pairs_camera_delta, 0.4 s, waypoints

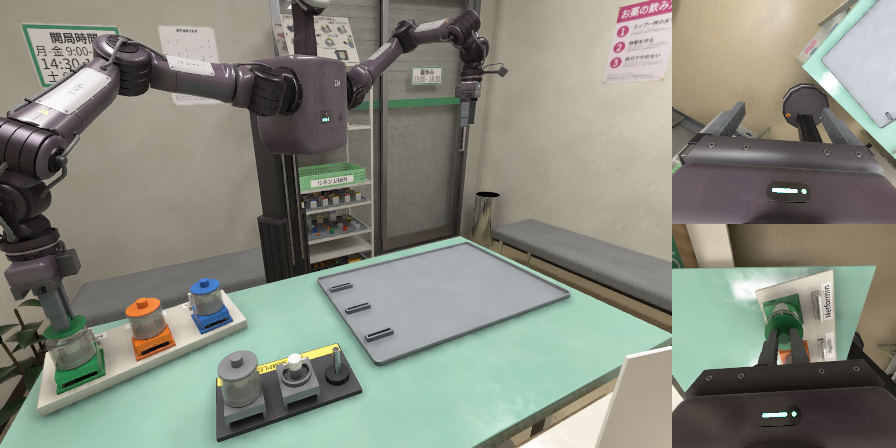R -459 158 541, 5 94 34, -46 -28 84, 17. L 435 -338 1064, 5 94 35, -52 32 -79, 110. Base. Camera 452, -5 -94 -35

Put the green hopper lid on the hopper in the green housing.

R: position x=-2 y=+4 z=+0 grip=-8 | L: position x=+0 y=+0 z=+0 rotation rx=+0.0 ry=+0.0 rz=+0.1 | base forward=+0 left=+0 turn_left=+0.0
